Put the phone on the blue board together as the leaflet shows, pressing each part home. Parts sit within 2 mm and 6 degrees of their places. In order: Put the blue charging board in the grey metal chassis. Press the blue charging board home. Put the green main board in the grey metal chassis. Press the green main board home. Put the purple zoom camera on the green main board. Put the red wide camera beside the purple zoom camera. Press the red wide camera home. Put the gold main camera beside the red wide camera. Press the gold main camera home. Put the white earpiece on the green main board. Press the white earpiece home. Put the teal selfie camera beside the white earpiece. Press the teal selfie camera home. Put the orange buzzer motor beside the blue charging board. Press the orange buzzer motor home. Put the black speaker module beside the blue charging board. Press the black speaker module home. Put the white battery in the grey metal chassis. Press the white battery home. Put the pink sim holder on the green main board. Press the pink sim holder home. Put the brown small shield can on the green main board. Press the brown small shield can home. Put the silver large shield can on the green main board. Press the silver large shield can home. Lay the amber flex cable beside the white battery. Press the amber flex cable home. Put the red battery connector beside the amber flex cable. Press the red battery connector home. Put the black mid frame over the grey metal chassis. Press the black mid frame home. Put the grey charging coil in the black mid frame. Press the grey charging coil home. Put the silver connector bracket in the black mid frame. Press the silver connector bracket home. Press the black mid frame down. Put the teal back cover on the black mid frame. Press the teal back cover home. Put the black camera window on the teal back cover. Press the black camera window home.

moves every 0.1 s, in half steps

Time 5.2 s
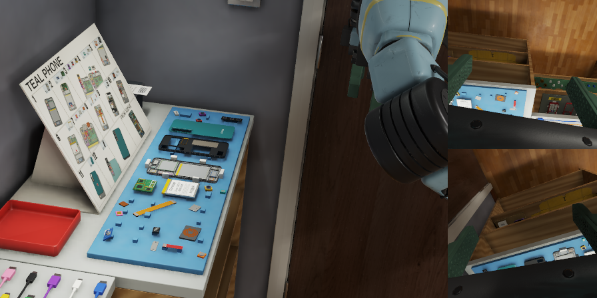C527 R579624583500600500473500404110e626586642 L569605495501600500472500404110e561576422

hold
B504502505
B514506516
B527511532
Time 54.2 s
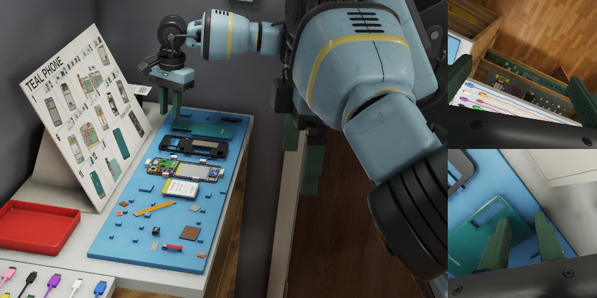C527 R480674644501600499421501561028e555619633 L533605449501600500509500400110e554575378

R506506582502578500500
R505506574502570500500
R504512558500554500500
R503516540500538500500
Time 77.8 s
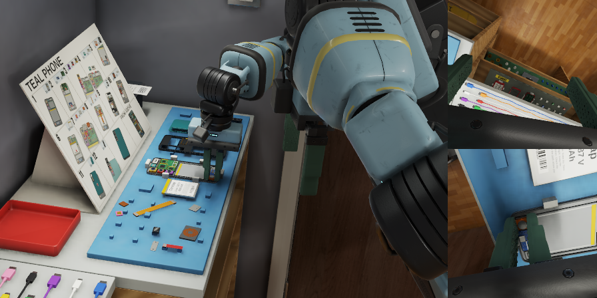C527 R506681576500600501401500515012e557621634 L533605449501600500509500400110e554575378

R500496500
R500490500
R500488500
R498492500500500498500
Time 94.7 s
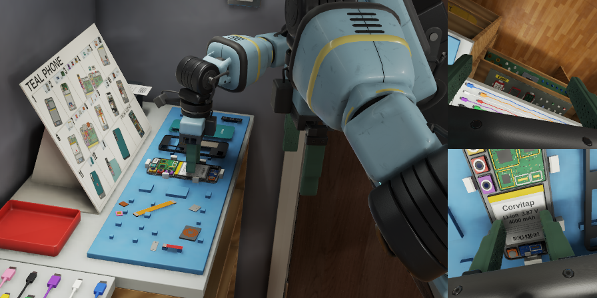C527 R496679584500600500516500599033e555620633 L533605449501600500509500400110e554575378

hold
hold
R500502500
R500508500
R500514500
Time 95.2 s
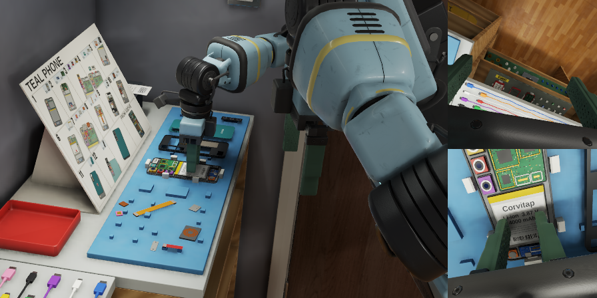C527 R496679584500600500516500599030e555620633 L533605449501600500509500400110e554575379

R500514500
R500510500
hold
hold
R500498500
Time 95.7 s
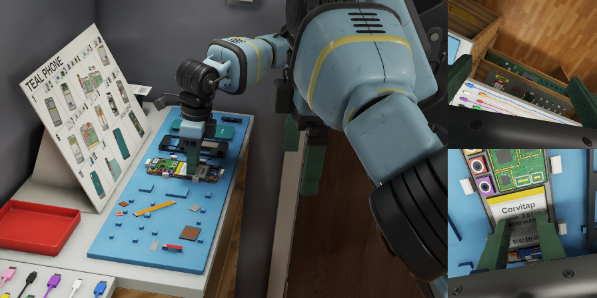C527 R496680584500600500516500599030e555620633 L534605448501600500509500400110e554575378

R498486498500500498491
R487476482500496500500
R473474462500490500500
R457480438500484500500
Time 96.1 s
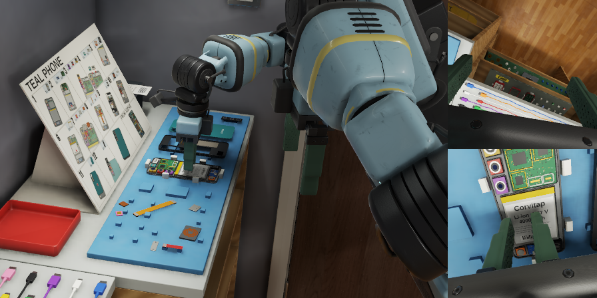C527 R493677580501600500512500599021e550619631 L534605449501600500509500400110e554575379

R442486423500480500500
R436492410500476500500e412486440
R433496404498474500500e410484426
R431498404498474502500e418492423
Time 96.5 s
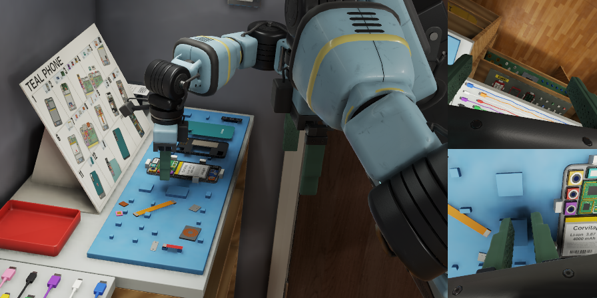C527 R479674562501600500495500600021e532616618 L533605449501600500509500400110e554575378

R431502404500474502500
R436506410500476500500
R441506417500480500500
R455514437500484502500
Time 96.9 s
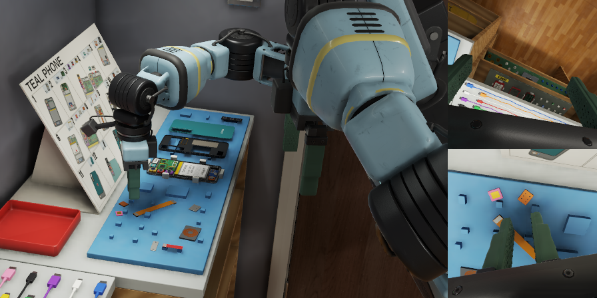C527 R465675542501600500478500597021e516617599 L533605448501600500509500400110e554575378

R468520457498488502500
R482518479
R493510495500498502500
hold
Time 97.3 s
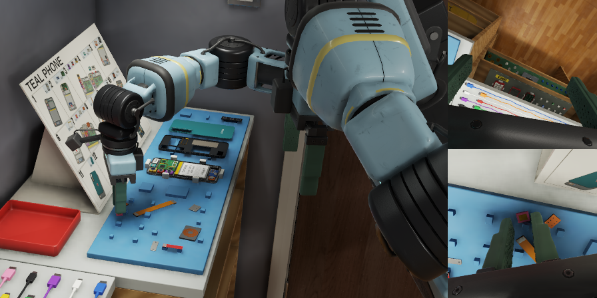C527 R461679536501600500472500596021e513619593 L533605449501600500509500400110e554575378

R500502502500500500500
R500502500
hold
hold
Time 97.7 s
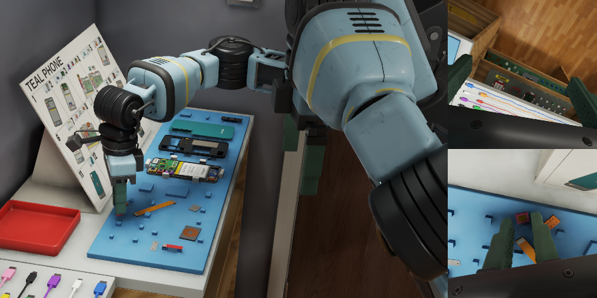C527 R461679536501600500472500596021e513619593 L533605449501600500509500400110e554575378

R502504500
R502508500
R500514502
R500516500
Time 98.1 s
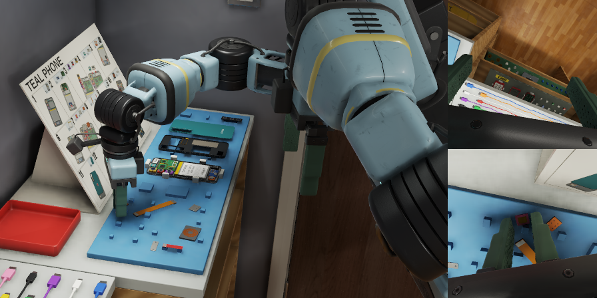C527 R461681536501600500472500596021e513620593 L533605449501600500509500400110e554575378

R500512500
R500506500
hold
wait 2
R500502500500500500490
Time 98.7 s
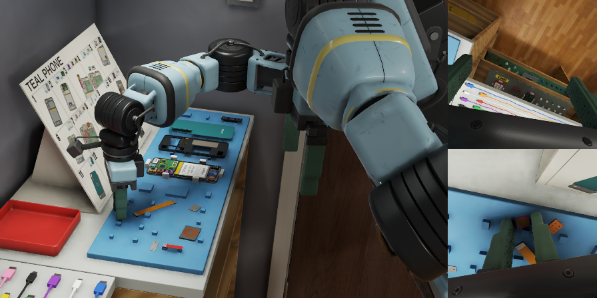C527 R461682536500600500472500596021e513620593 L533605448501600500509500400110e554575378

hold
hold
hold
R500494498
R500480498
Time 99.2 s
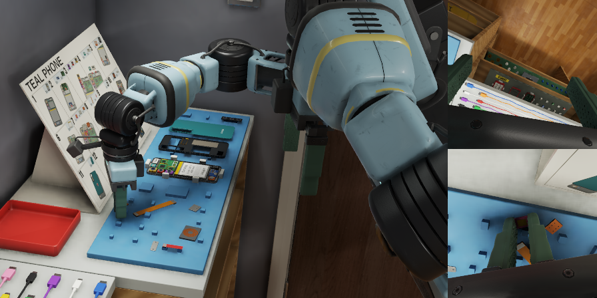C527 R461682536501600500472500596014e513620593 L533605449501600500509500400110e554575378

R504472510500492500500
R513476528500482500500
R523484551500468500500
R533488573500452500500e542490568
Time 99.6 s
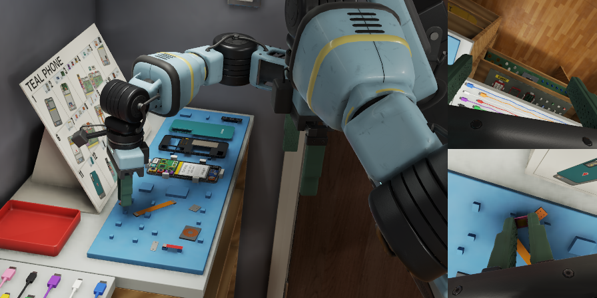C527 R464677542500600500460500591014e516618599 L533605448501600500509500400110e554575378

R540490589500442498500e551488574
R545494594500438498500
R545496598500436498500
R545498598500434500500
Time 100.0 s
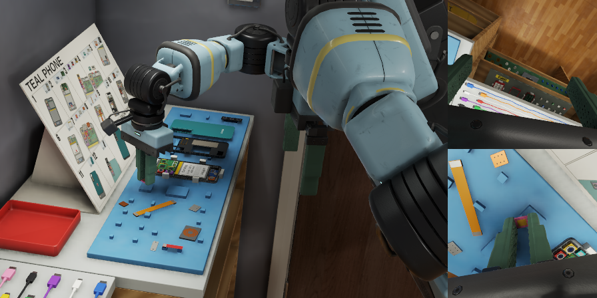C527 R473675562501600500424501565014e529617615 L533605449501600500509500400110e554575378

R543500594500436500500
R540502589502440500500
R533506575502450498500
R526510554500462498500
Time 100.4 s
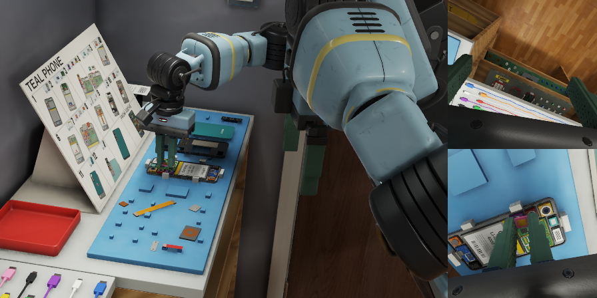C527 R482676581501600500404501526014e543619627 L534605449501600500509500400110e554575378

R514514534500476500500
R505512515
R500510502
R500506498
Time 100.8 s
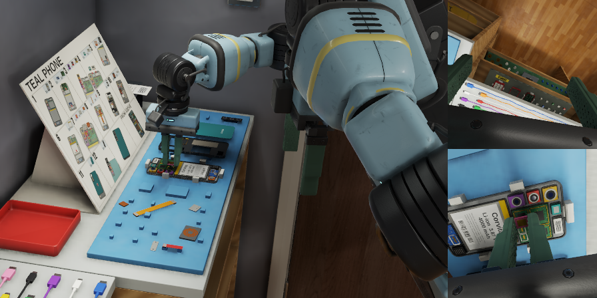C527 R483678585501600500401501516014e547620629 L533605449501600500509500400110e554575378

hold
hold
R500506500
R500510500
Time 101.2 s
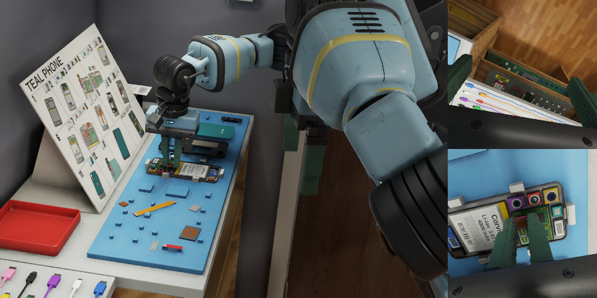C527 R484679585501600500401501516014e547620629 L533605449501600500509500400110e554575378

R500510500
hold
R502502500
hold
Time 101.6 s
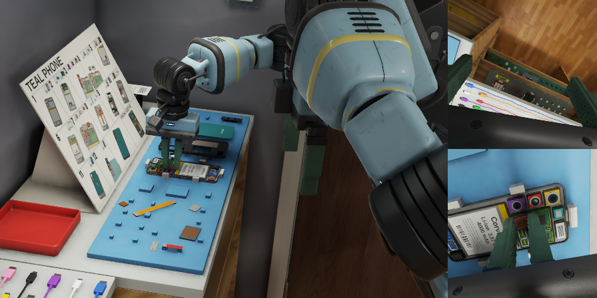C527 R484680585501600500401500516014e547620629 L533605449501600500509500400110e554575378

hold
R500500500
R500500500500500500510
R500500500500500500504
hold
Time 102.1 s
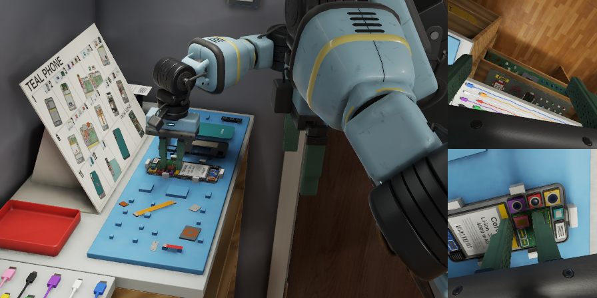C527 R484680585500600500401500516022e547620629 L533605449501600500509500400110e554575378

R500494500
R500490500
R500492498
R497496496
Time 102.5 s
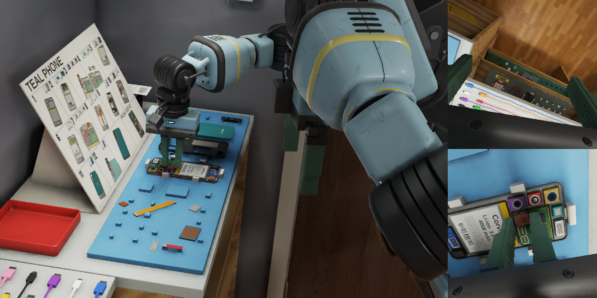C527 R484679585501600500401500516018e547620629 L533605449501600500509500400110e554575378

hold
hold
R500500500500500500482
hold
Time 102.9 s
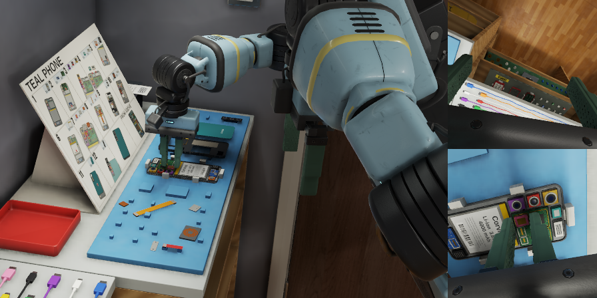C527 R483679585501600500401500516017e546620629 L533605449501600500509500400110e554575378

R500502500
hold
hold
R500504500
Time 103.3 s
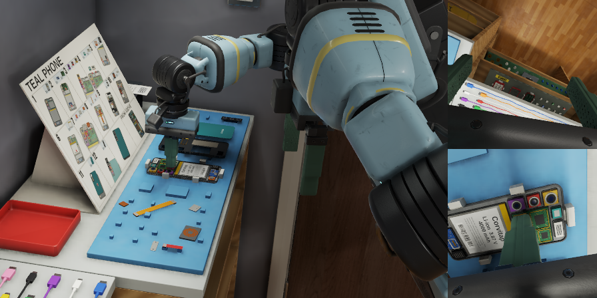C527 R483679585501600500401500516000e546620629 L533605449501600500509500400110e554575378

R502510500
R502518500
R500524500
R500532502
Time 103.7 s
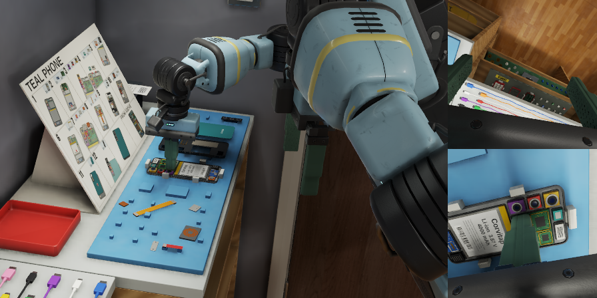C527 R483680585500600500401500516000e546621629 L534605448501600500509500400110e554575378

R502542502
R502544502499498496500
hold
hold
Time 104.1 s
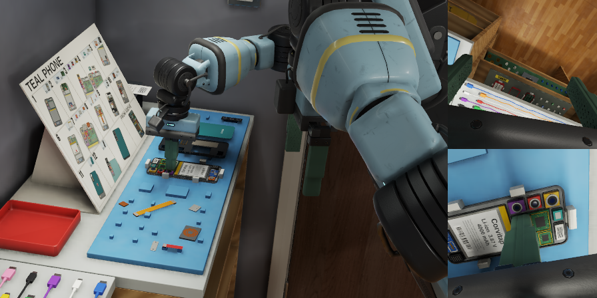C527 R483680585499600500401499516000e546621629 L534605448501600500509500400110e554575378

R502522502
R502502502e502492502
R500494500
R499486496500502500522
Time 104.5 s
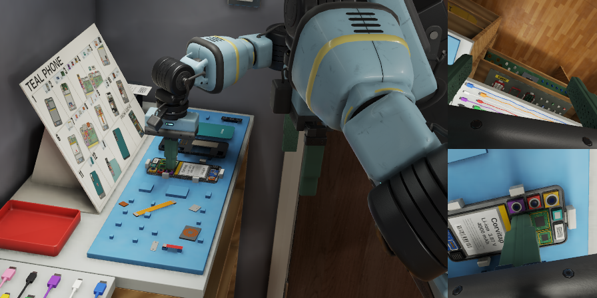C527 R483680585501600500401501515000e546620629 L533605449501600500509500400110e554575378

R491476481500508500500
R479474461500516500500
R464482435500524500500
R453488417500530500500
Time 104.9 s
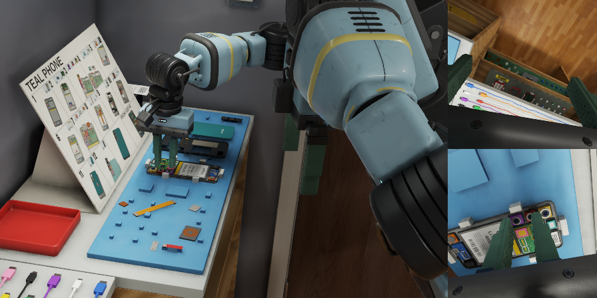C527 R479675577501600500404501526022e539618624 L534605449501600500509500400110e554575378

R447494406500536500500
R446500402500538500500e425492428
R449506405500536500500e432494426
R453510415500532502500e443496429
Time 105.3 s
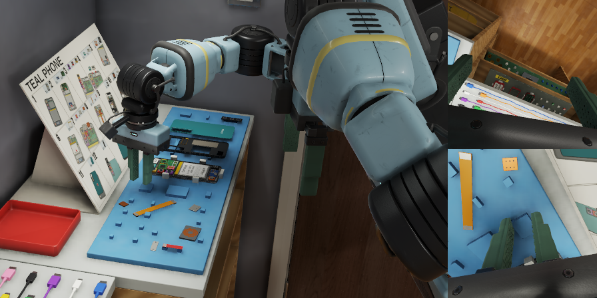C527 R468675556502600500414501551022e523617609 L533605448501600500509500400110e554575378

R464518433500526502500e455504439
R476524453500518502500
R488518478
R495504493
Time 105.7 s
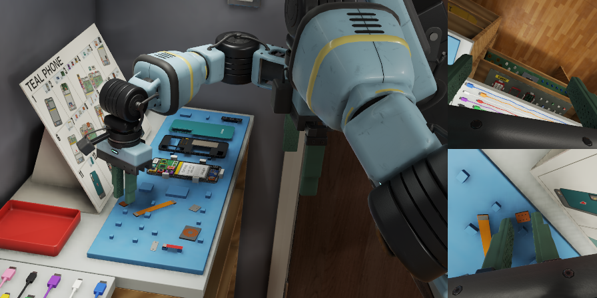C527 R462679545501600500422500562022e516618599 L533605448501600500509500400110e554575378

hold
R500500500500500500500
R500500500
R500506500
R500510500
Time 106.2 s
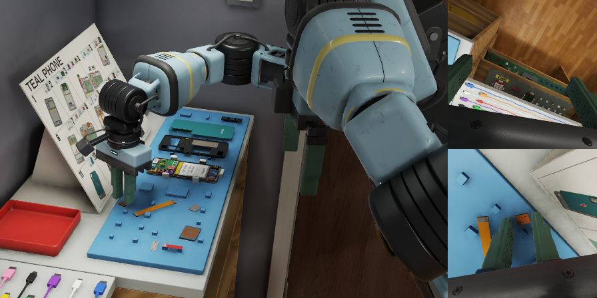C527 R462680545501600500422500563022e516619599 L533605449501600500509500400110e554575378

R500514502
R500514500
R500510500
R500506500
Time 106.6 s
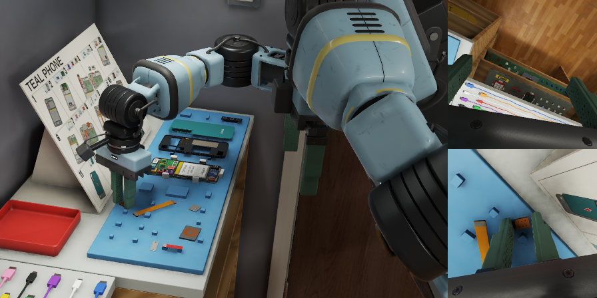C527 R462682545501600500422500563022e516620599 L533605449501600500509500400110e554575378

hold
hold
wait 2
R502502500500500500491
hold
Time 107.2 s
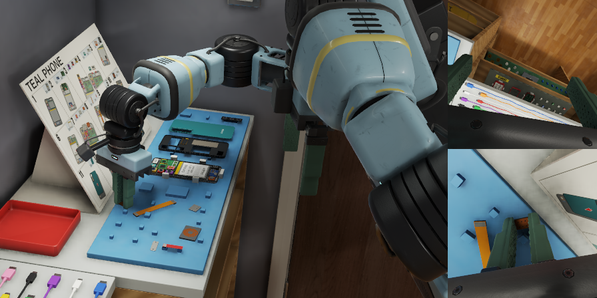C527 R462682545500600500422500563015e516620599 L533605449501600500509500400110e554575378

hold
hold
R500494500
R500480500
R504472511500508500500
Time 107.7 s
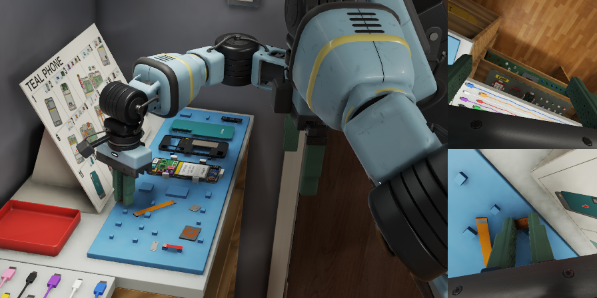C527 R462680546500600500422500563015e516619599 L533605449501600500509500400110e554575378

R512474534500522500500
R521482563500540500500
R532488590498556500500
R539492609498568500500
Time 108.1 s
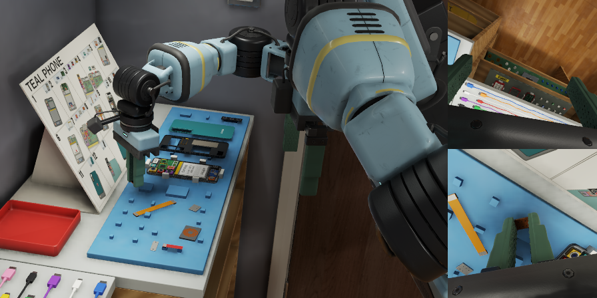C527 R467676561500600499447500585015e524618610 L533605448501600500509500400110e554575378

R541494617500576498500
R540498615500576498500e574494566
R539500609500572500500e573498558
R534504592502560500500e565504546
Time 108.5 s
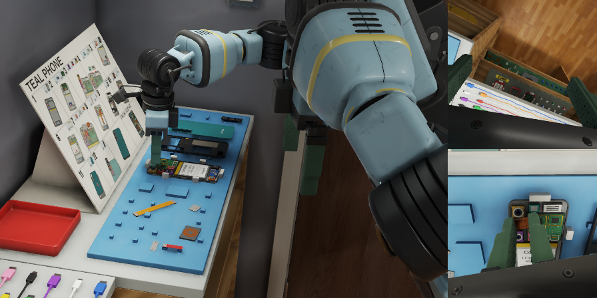C527 R476676585500600499499501600015e540617625 L533605449501600500509500400110e554575378

R526512569502544498500
R513510542500526500500
R505516519
R498510502500502500500
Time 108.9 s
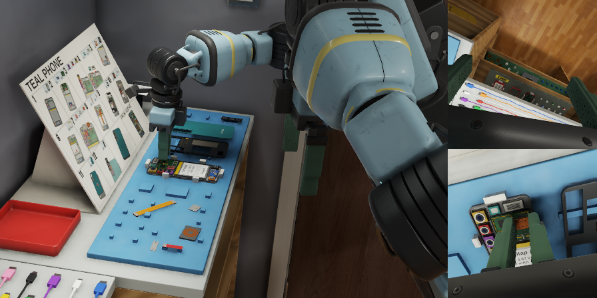C527 R479678593500600499516501599015e547619629 L533605449501600500509500400110e554575378

R500506498
hold
hold
hold
R500506500
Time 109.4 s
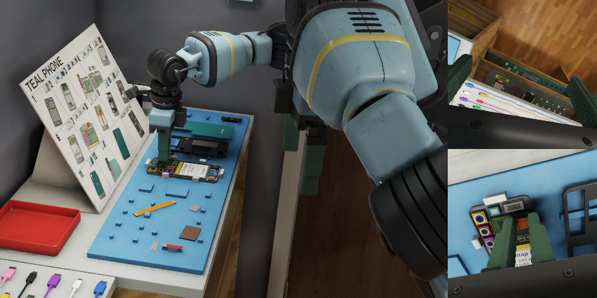C527 R479679593500600499516501599015e547619629 L533605449501600500509500400110e554575378

R500512500
R500512500500500502500
hold
hold
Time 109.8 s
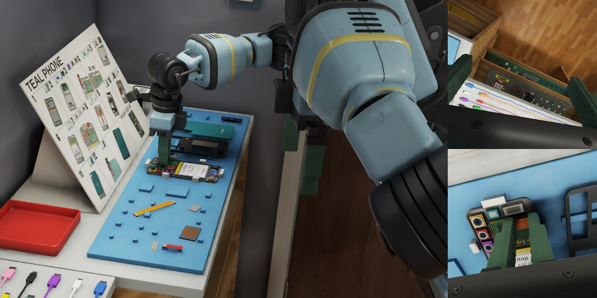C527 R479681593499600500516500599015e547620629 L533605449501600500509500400110e554575378

R500502500500500500504
hold
R500500500
R500496500
R500490500
